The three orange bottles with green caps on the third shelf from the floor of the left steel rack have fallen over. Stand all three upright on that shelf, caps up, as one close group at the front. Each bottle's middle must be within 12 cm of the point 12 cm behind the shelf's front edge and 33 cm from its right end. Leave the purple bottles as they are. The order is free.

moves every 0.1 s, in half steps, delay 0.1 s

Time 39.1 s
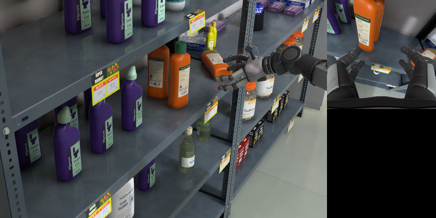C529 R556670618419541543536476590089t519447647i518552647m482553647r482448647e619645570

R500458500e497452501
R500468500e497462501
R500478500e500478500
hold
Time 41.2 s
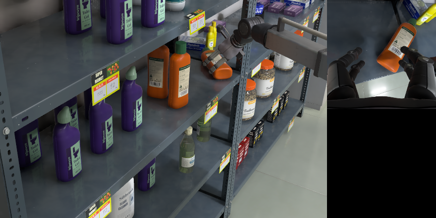C529 R556684671465576555568480570088t519448647i518552647m482552647r482448647e591637614

hold
hold
R497504517499508497500t500498500i500502500m500502500r500498500
R495506534498516492500
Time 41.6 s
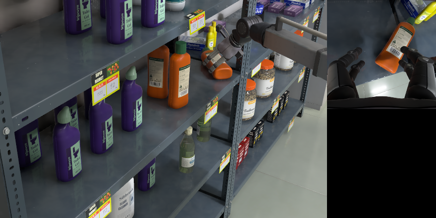C529 R556684671466576555569480569088t519448647i518552647m482552647r482448647e590637616

R494510547497522489500
R496510548496526491500
R498510545493528492500
R499512538492526493500
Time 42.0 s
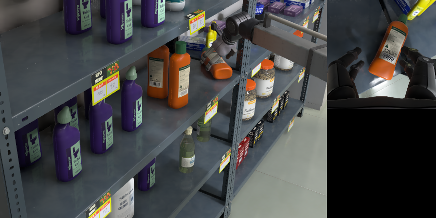C529 R555686682482580557580477556091t519446647i518553647m482554647r482447647e580637625

R503512531490526494500
R506512526488526498500
R504514521487524499500
R504514521488522500500
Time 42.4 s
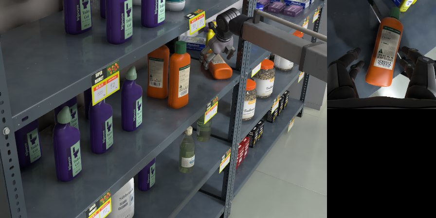C529 R556689687494585553588479543091t519446647i518553647m482554647r482447647e574637634

R505514516488518500500
R504514514486518501500
R503514511483518502500
R503514511482516504500
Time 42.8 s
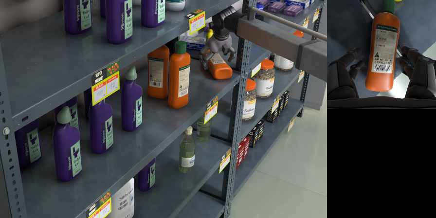C529 R557692690500590544593484532091t519446647i518553647m482554647r482447647e571637642

R504514509484514505500
R502514508482514504500
R501514507482512504500
R501514507481510505500
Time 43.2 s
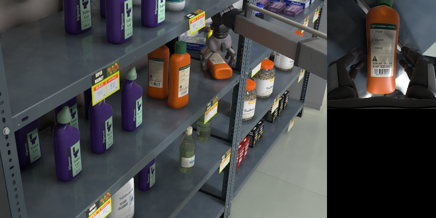C529 R558695691501594533596490525091t519446647i518553647m482554647r482447647e570637650

R502512505479508504500
R503510504479506504500
R501510503479504504500
R502508501479502504500t500504500i500498500m500499500r500502500
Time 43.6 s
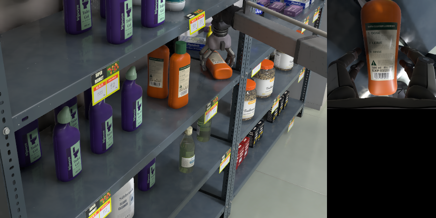C529 R558698692499598519598497521091t519446647i518553647m482554647r482447647e571637659

R500506500482500504500t500506500i500493500m500493500r500507500
R501502498485500503500i500490500m500489500r500510500
Ri500496500r500504500
Ri500496500m500496500r500504500
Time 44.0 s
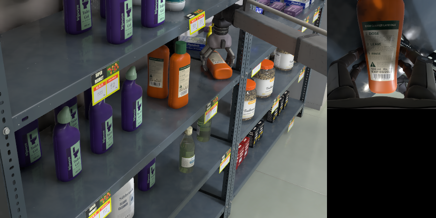C529 R558698691497600509598501521078t519452647i518546647m482546647r482454647e572637664

Rt500501500m500498500r500503500
Rt500503500i500495500m500496500r500504500
Rt500504500r500505500
Rt500505500i500500499m500495500r500505500
Rt500505500i500501500m500501500r500500499
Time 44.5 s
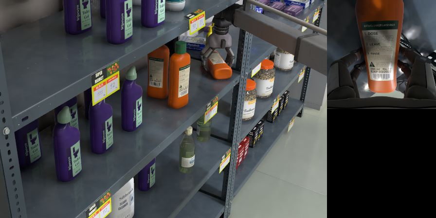C529 R558698691497600508598501521071t519457647i518544647m482542647r482458647e572637665

Rt499500500i500499500m500500499
Rt500510499i500482498m500483497r500516498
Rt500521497i500466493m500467493r500532494
Rt500530493i500457487m500457487r500542488
R500500500m500459487
hold
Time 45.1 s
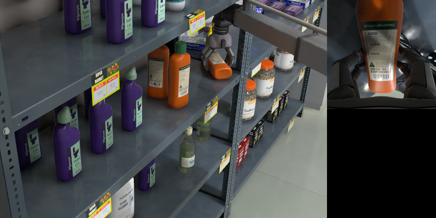C529 R558698691497600508598501521064t518460646i518540646m482538646r482461646e572637664

hold
R492500493501496507500
R484498488500494512500
R480496482501492514500
R479496481501490514500
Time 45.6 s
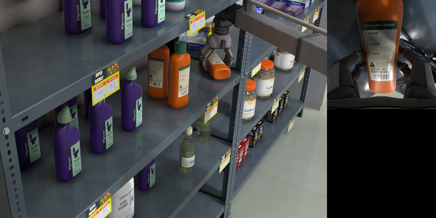C529 R556698690492599508597506524064t518460646i518540646m482539646r482461646e573637663

R480494479503490515500
R478494478503492515500
R479494477501492514500
R481490473500490516500
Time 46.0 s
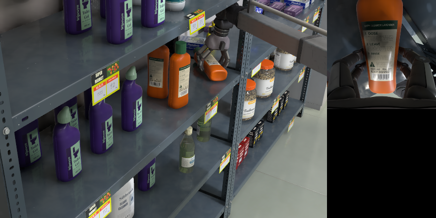C529 R550697685480598508594517531064t518460646i518540646m482539646r482461646e575637658

R480488470502490517500
R477486467501490519500
R475486463501488519500
R477484459500488521500
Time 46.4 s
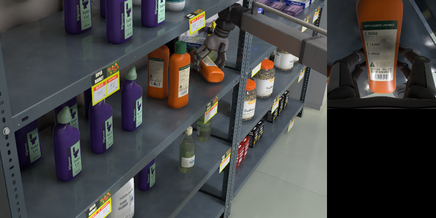C529 R546695680469595507589527537064t518460646i518540646m482539646r482461646e577637654

R477480451499486522500
R479478444500484525500
R480474438501482526500
R483472436501482526500
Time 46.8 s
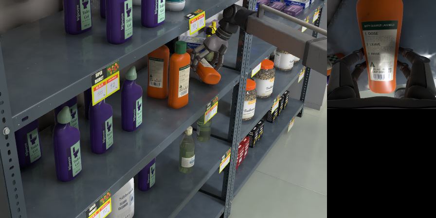C529 R540691668451587502577542547064t518460646i518540646m482539646r482461646e583637644

R489470434503482527500
R495468431503482527500
R505464422505478528500
R510458414507474529500
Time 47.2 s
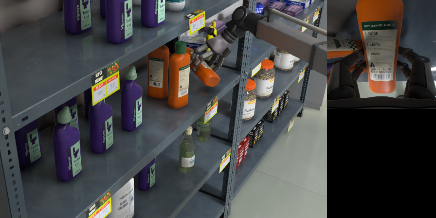C529 R538684653436576497561554558064t518460646i518540646m482539646r482461646e590637633

R518456407508474530500
R522456407510474531500
R529456408513474530500
R533456408516474529500
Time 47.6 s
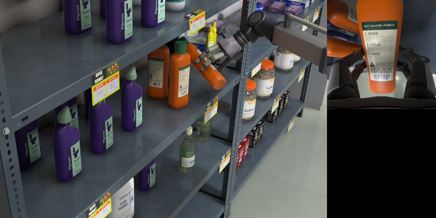C529 R542675634422561488536559572064t518460646i518540646m482539646r482461646e602637619

R538456409516476529500
R541456411517476528500
R543456412517476528500
R543458416519478527500
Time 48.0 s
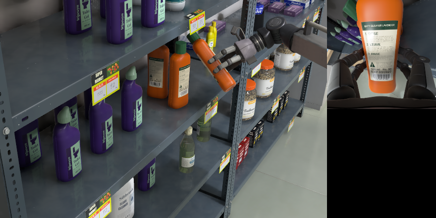C529 R549666615414547481511555583064t518460646i518540646m482539646r482461646e614637604

R539462426519482524500
R531470442514486520500
R520482465508492511500
R508492486
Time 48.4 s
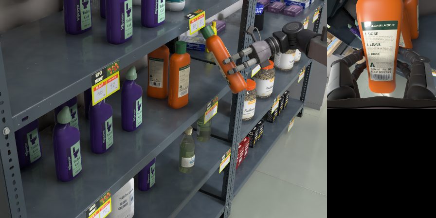C529 R556660602410537476496546589064t518460646i518540646m482539646r482461646e622637594

hold
hold
R500502500
R500510500e501512503
R502520501e501524503
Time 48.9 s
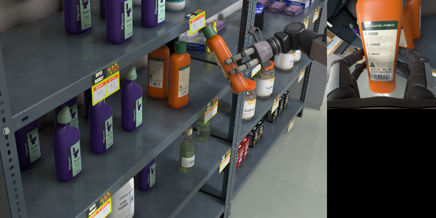C529 R556660602410537476496546588064t518460646i518540646m482539646r482461646e622637594

R502532501e502534501
R502542501e499540502
R500554500i499460488m499460488r499539487e497546501
R500556500e498548499
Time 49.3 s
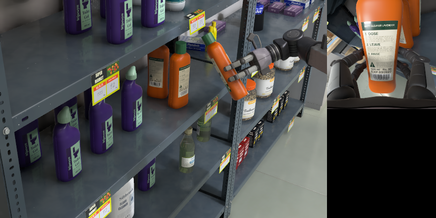C529 R556669602410537476496546589064t518460646i518540646m482539646r482461646e622646595

R501554498e498548499
R501552498e500546500
R501552498e500546500
R502548501e499546502
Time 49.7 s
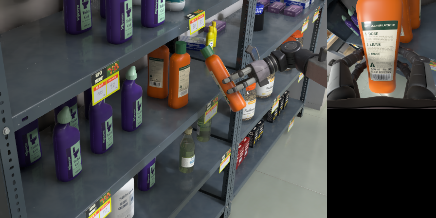C529 R556679602411538476496546589064t518460646i518540646m482539646r482462646e622656594

R502550501e499546502
R502550501e499546502
R500550500i499460488m499460488r499539488e500546500
R501550498i499460488m499460488r499539488e500546500
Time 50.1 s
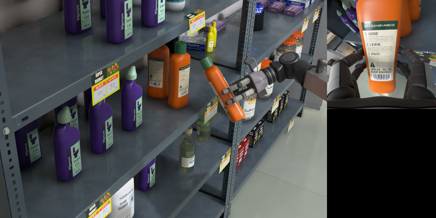C529 R556688602411538476496546589064t518460646i518540646m482539646r482462646e622663594

R501552498i499460488m499460488r499539487e500546500
R501552498i499460488m499460488r499539487e500546500
R500548500i499460488m499460488r499539487e499546502
R502550501i499460488m499460488r499539487e499548502
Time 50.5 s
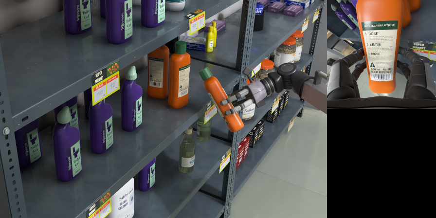C529 R556699602411538476496546589064t518460646i518540646m482539646r482462646e622676594

R502552501i499460488m499460488r499539487e499546502
R502546501i499460488m499460488r499539487e502546501
R500536500i499460488m499460488r499539487e502546501
R500524500i499460488m499460488r499539487e502532501
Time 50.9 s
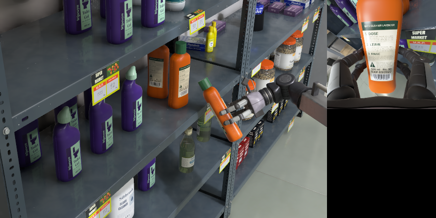C529 R556708602410537476496546588064t518460646i518540646m482539646r482462646e622685595

R501512498i499460488m499460488r499539487e500516500
Ri498460488m498460488r499539487e500504500
Ri498460488m498460488r498539487
Ri498460488m498460488r498539487
Ri498460488m498460488r498539487
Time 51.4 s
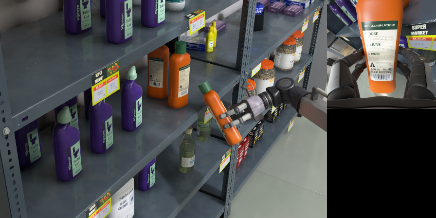C529 R556710602410537476496546588064t518460646i518540646m482539646r482462646e622687594

R500496500i498460488m498460488r498539487
R494480503500500512500i498460488m498460488r498539487
R483456506498502524500i498460488m498460488r498539487
R474434513497504535500i498460488m498460488r498539487
R470416520497504542500i498460488m498460488r498539487
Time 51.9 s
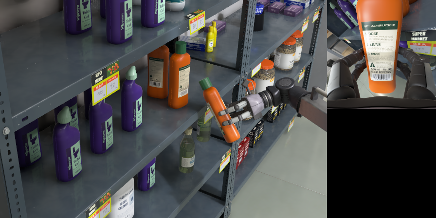C529 R553704603407527477492547588064t518460646i518540646m482539646r482462646e622687595

R472408533500508546500i498460488m498460488r498539487
R475406541501510547500i498460488m498460488r498539487
R477414549503514543500i498460488m498460488r498539487
R479426557506516538500i498460488m498460488r498539487
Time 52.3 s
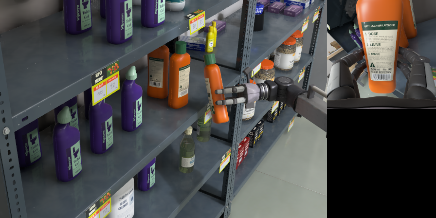C529 R548688609402500481483543589064t518460646i518540646m482539646r482462646e620687598

R476442567513520530500i498460488m498460488r498539487
R470456582519524522500i498460488m498460488r498539487
R460480588528528511500i498460488m498460488r498539487
R455500587532530500500i498460488m498460488r498539487
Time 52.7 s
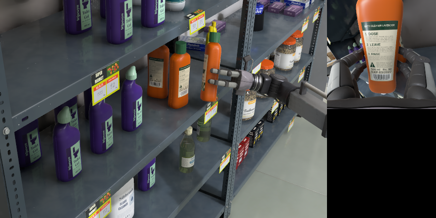C529 R542674626402479496489529595064t518460646i518540646m482539646r482462646e612687608

R454520573534526489500i498460488m498460488r498539487
R460532558530520483500i498460488m498460488r498539487
R471532539524514481500i498460488m498460488r498539487
R480526523515510486500t501527494i498460488m498460488r498539487
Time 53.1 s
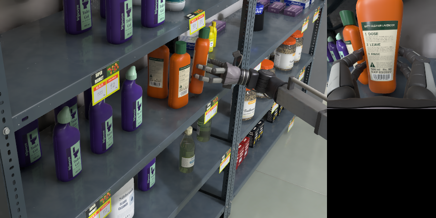C529 R533679641401486508507507600064t518460646i518540646m482539646r482462646e605687614

R491514508508504491500i498460488m498460488r498539487
Ri498460488m498460488r498539487
R500500500i498460488m498460488r498539487
Ri498460488m498460488r498539487
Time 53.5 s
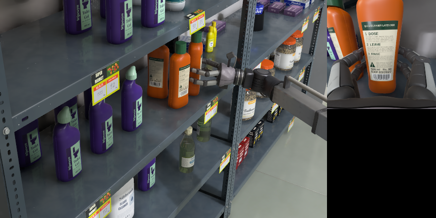C529 R531682643401491510510501599064t519460646i518540646m482539646r482462646e604687615

Ri498460488m498460488r498539487
Ri498460488m498460488r498539487
R500502500i498460488m498460488r498539487
R500504500i498460488m498460488r498539487
R500506500i498460488m498460488r498539487e501508498
R500508500i498460488m498460488r498539487e501514498
R500510500i498460488m498460488r498539487e501516498
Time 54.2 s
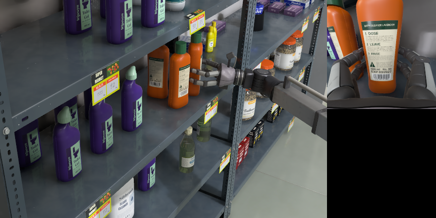C529 R531682642401490510510501600064t519460646i518540646m482539646r482462646e604688615

R499498502i498460488m498460488r498539487e500496500
Re502494501
hold
hold
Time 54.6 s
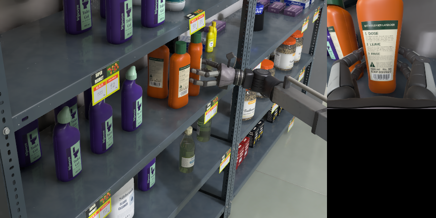C529 R531682643401491510510501600064t519460646i518540646m482539646r482461646e604688615

hold
R500502500t500517497i500475495m500475495r500525495
Rt500503500i500495500m500495500r500504500
Rt500499500i500501500m500501500r500499500
Rt500499500i500501500m500501500
Ri500501500m500501500r500500499
